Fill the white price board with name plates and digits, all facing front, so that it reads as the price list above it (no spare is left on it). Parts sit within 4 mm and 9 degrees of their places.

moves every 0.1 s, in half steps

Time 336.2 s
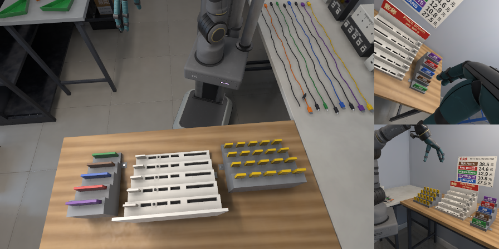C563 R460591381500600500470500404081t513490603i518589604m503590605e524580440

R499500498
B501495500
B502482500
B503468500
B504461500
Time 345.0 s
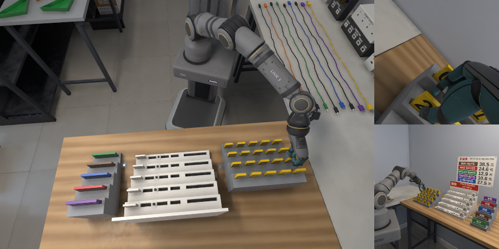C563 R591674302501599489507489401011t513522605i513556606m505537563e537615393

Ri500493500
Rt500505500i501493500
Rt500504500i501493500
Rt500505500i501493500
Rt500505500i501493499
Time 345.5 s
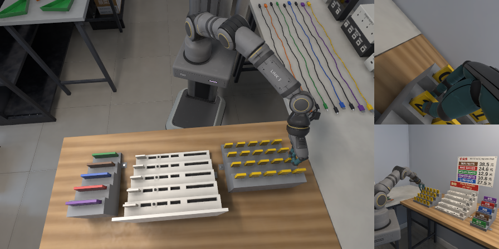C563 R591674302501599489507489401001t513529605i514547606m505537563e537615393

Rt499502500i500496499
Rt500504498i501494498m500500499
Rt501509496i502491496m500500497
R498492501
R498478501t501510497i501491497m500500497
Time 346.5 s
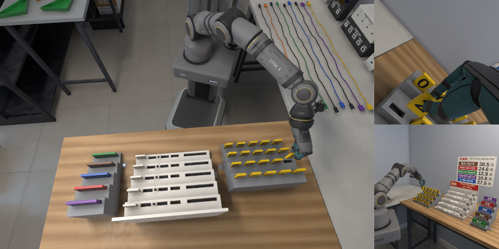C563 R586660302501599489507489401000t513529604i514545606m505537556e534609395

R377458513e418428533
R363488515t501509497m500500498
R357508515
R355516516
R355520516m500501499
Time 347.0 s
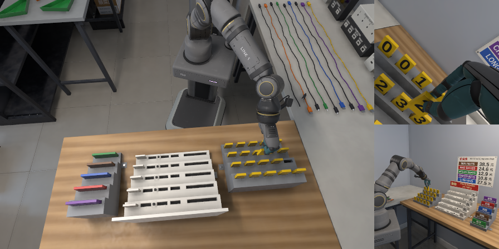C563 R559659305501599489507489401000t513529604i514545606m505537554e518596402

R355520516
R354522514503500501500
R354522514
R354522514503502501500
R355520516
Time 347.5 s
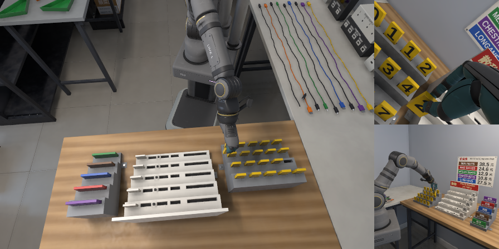C563 R530663308501599490507490401000t513529604i514545606m505538553e506591409

R355520516
R355522516
R354522514
R356526513
R360532514
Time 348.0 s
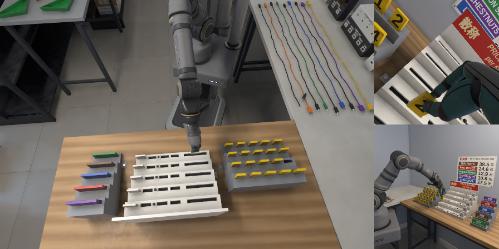C563 R502668311500600490507490401000t513529604i514545606m505538553e493592413

R375544514
R396556512
R427562507502502499500
R456562504
R477552501
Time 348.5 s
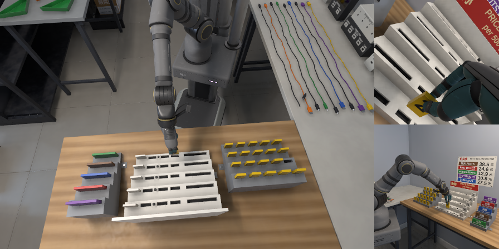C563 R485679313501600491506491401000t513529604i514545606m505538553e480597412

R492538501
R496522502
R498510501
hold
hold
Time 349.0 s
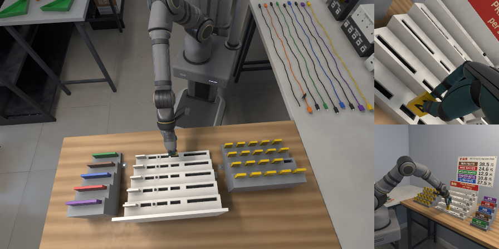C563 R484683313501600491506491401000t513529604i514545606m505538553e480599411

hold
hold
hold
R502500499
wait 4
R500502500
R499506503497500499500
R499510503
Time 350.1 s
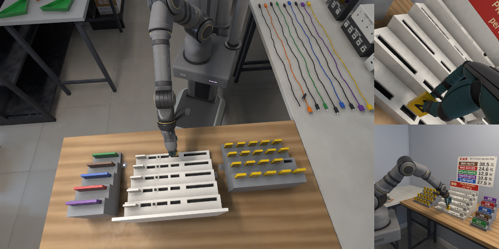C563 R484683313501600491506491401000t513529604i514545606m505538553e480599410

R499514503497500497500
R501516502
R500516500
R500514500
R500514500
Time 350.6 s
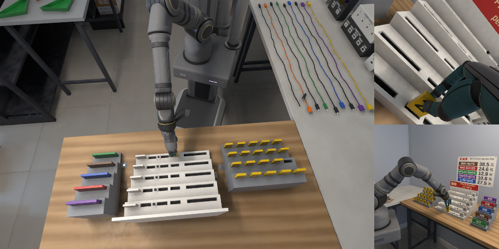C563 R484686313502599489506489401000t513529604i514545606m505538553e479600410

R498514501
R498516501
R498514501
hold
hold
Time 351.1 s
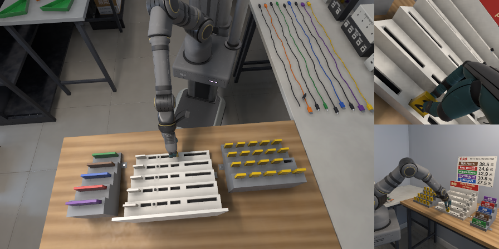C563 R484689313502599489506489401000t513529604i514545606m505538553e479601409

hold
Rt501507498i501492497
Rt501503499i501497499
Rt500499500i500501500
Rt500499500i500501500
Rt500498500i500502500
Rt500498500i500502500
Rt500496500i499505500
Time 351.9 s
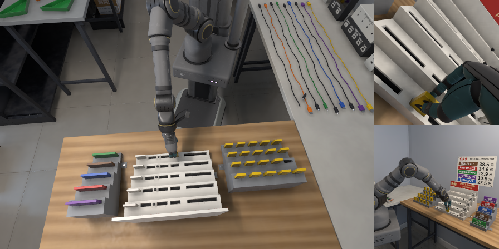C563 R484689313502599489506489401003t513527604i514548606m505538553e479601409

Rt500495500i499508500m500501503
Rt500497500i499506500m500499506
Rt499500500m500499504
Rt500501500m500499505
R500488500m500500504
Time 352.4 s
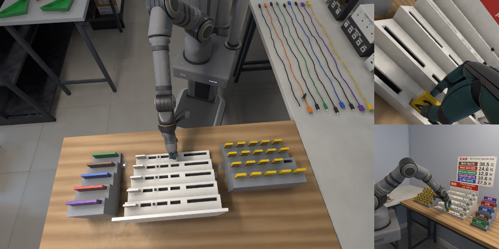C563 R484689313502599489506489401009t512524604i513555606m505537558e479601409

R500474500m500499503
R517458499i500500499m500500502
R539448499
R575448497
R602454496
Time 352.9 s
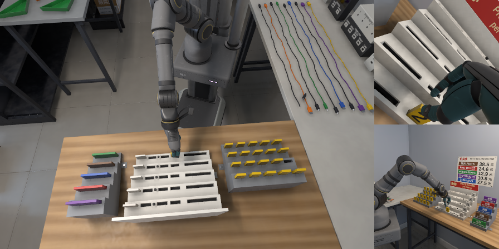C563 R489682313502599489506489401009t513524604i513554605m505537562e483597410

R625462493
R634468493499498503500
R638470493e595478492
R638474493
R637476494
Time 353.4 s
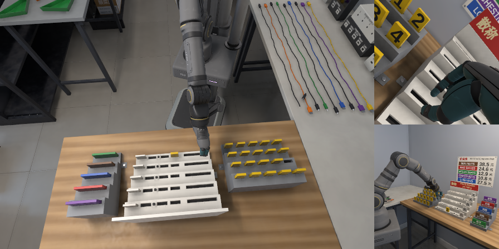C563 R515676312501599489507489401009t513524604i513554605m505537562e501591409

R634482493
R622496496
R604512495500498500500
R571532498
R536544498
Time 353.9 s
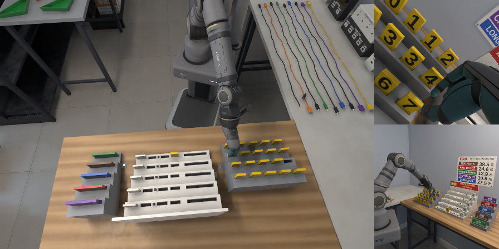C563 R538676310501599489507489401009t513524604i513554605m505537562e516592407

R513542499
R500532500
hold
hold
hold
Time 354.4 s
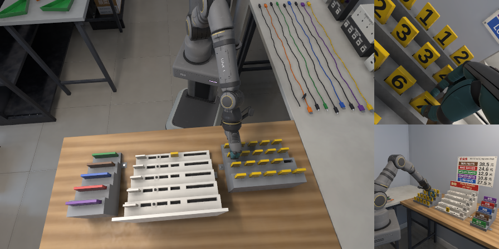C563 R540682310501599489507489401009t513524604i513554605m505537562e519594405

R498500501
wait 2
Rt500504500i500497500
Rt500505500
Rt500505500i500496500
Rt500505500i500496500
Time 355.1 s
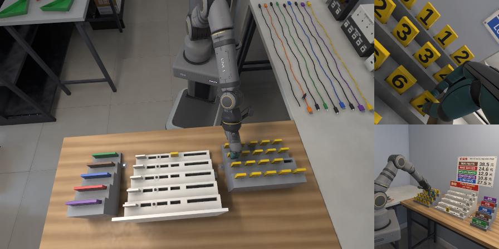C563 R540682310501599489507489401003t513529605i513551605m505537562e520594405

Rt500504500i500496500
Rt500504500i501496500
Rt500501500i500499500
Rt500505498i500496498
Rt501508497i501493497m500500497
hold
R500494500i501493498
R500482500m500500497
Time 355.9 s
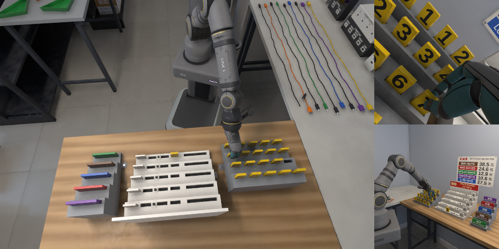C563 R540682310501599489507489401000t513532604i513548605m505537559e519594405

R497464499
R491440499m500500497
R475426502
R444422502
R410434503m500500498
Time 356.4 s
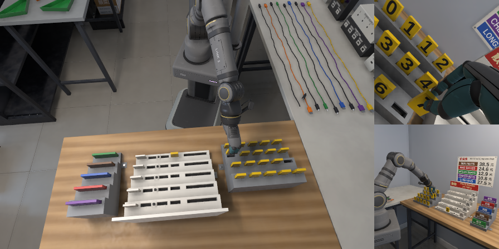C563 R536670310501599489507489401000t513532604i513548605m506537556e514591409

R384456504
R372476505
R367490504m500501498
R365498505502502499500
R363502504
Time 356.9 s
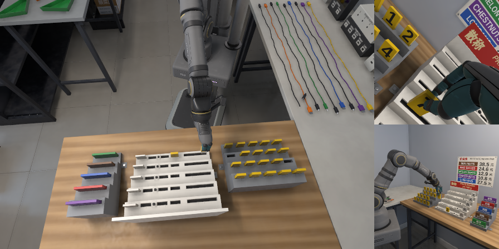C563 R511666311501599490507490401000t513532604i513548605m506538553e500589413

R363504504
R363504504
R365512505
R370526505
R384544504501502502500
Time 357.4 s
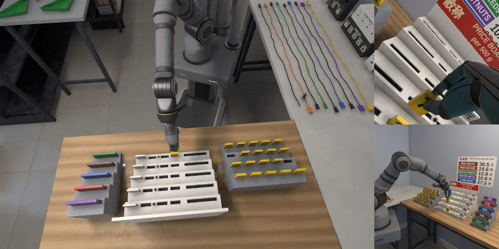C563 R484668312501599490507490401000t513532604i513548605m506538553e485594415

R412562503
R440570502
R468568501
R483556501
R494540501
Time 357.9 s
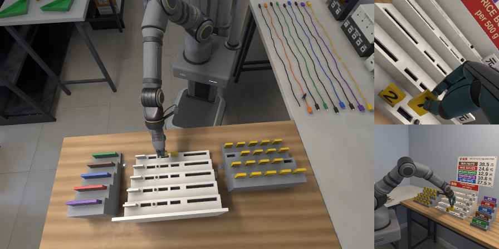C563 R474681312500600490506490401000t513532604i513548605m506538553e477600412

R498524501
hold
hold
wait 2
R500500500
R499506503497498499500
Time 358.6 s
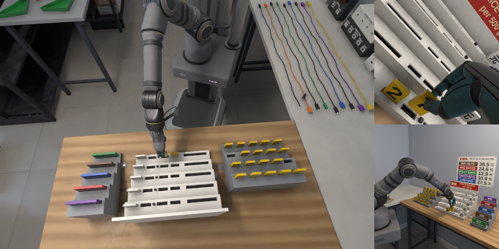C563 R474683312500600490506490401000t513532604i513548605m506538553e476601411

R498510505495498498500
R498514505492498497500
R497514503493498499500
R501516502
R500514500
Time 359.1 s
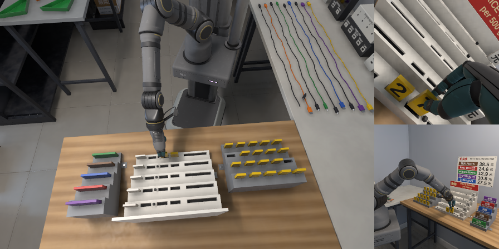C563 R474686313501599487507487401000t513532604i513548605m506538553e473603412

R500514500
R498514501
R498516501
R498516501
R500512500
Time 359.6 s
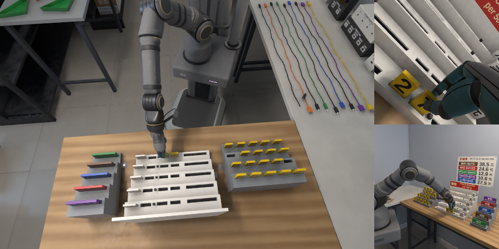C563 R474689313501599486507486401000t513532604i513548605m506538553e472604411

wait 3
Rt500503499i500497499
Rt500499500i500501500
hold
Rt500498500i500502500
Rt500498500i500502500
Rt500497500i499503500
Rt500495500m500500502
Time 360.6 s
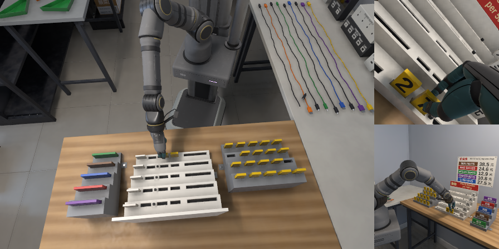C563 R474690313501599486507486401003t513529604i513551605m506538553e472605411

Ri500502500m500499503
Ri500502500m500499506
Rm500499503
R500492500
R500478500m500500502
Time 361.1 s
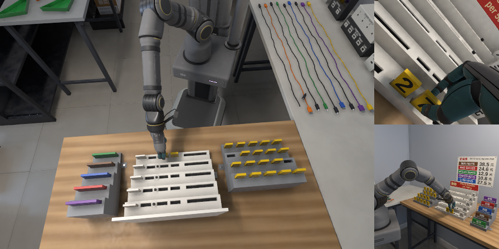C563 R474690313501599486507486401008t513525604i513554605m506537558e472605411

R515462500
R538450501
R572452502m500500502
R605460501
R628472500m499500502
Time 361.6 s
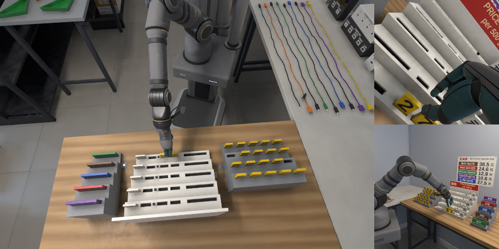C563 R483682313501599486507486401008t513525604i513554605m506537561e480598412

R640480501502500499500
R643484500
R644484502m500500501
R644484502
R644484502
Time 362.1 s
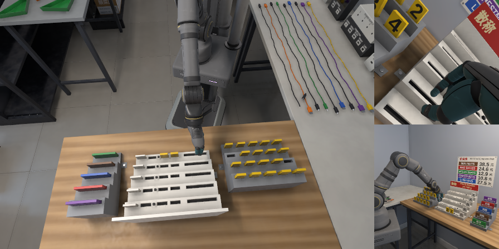C563 R511678313501599487507487401008t513525604i513554605m505536562e502591410

R644486502
R646486501
R646486501
R647486503
R647486503501498502500
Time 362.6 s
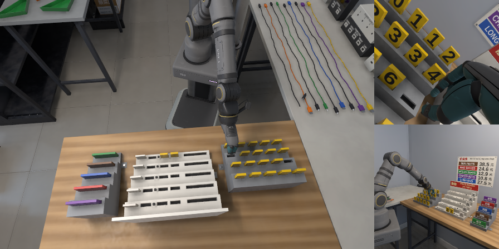C563 R540676313502599487507487401008t513525604i513554605m505536562e523591411

R647484503e582522509
R646486501
R644486502500500500500
R642490503
R640492503
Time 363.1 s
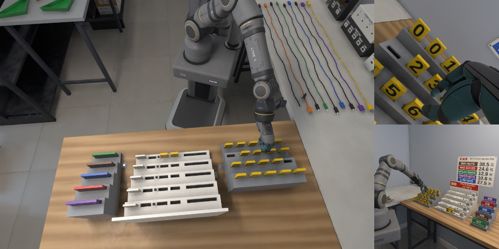C563 R569673314501599488507488401008t513525604i513554605m505536562e539596412

R630504504502500499500
R609518501
R577534502
R542546502
R516544502
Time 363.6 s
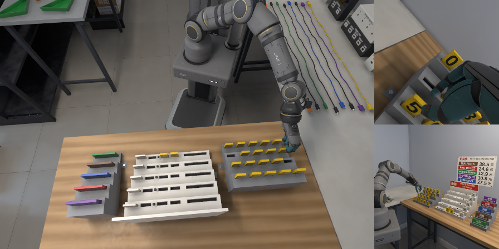C563 R589677314501599489507489401008t513525604i513554605m505536562e549605410

R502534499
R500520500
hold
hold
R497500499
hold
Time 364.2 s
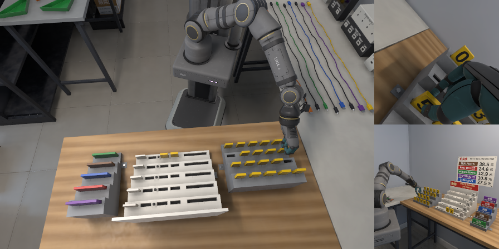C563 R590682314501599489507489401008t513525604i513554605m505536562e551607409

hold
hold
hold
hold
R496498502
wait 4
Rt500504500i500496500
hold
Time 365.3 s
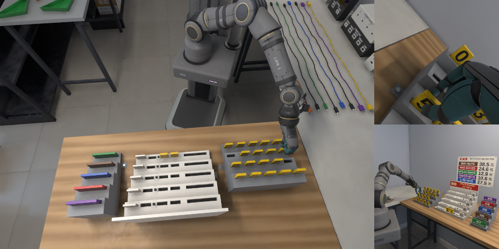C563 R590682314501599489507489401007t513525604i513554605m505536562e551607409

Rt500504500i500495500
Rt500504500i501495500
Rt500504500i501495500
Rt500504500i501495500
Rt500502499i500498499
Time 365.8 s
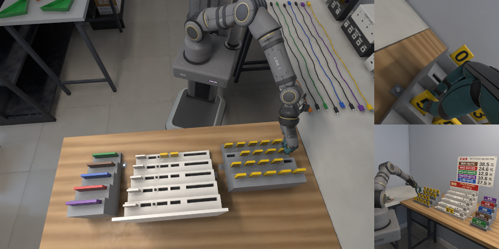C563 R590682314501599489507489401000t513530605i514548606m505536562e551607409

Rt501505498i501494497m500500498
Rt501508497i501492497m500500497
hold
R497490499m500500497
R497476499
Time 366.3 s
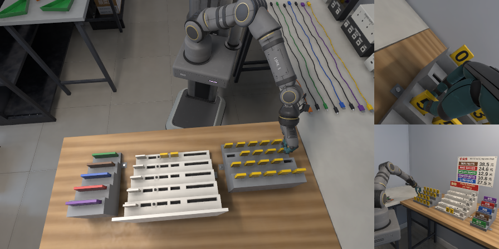C563 R590682314501599489507489401000t513531604i514547605m505537559e551607409

R496452500m500500497
R493430499
R471414499
R441408499m500500498
R404424499
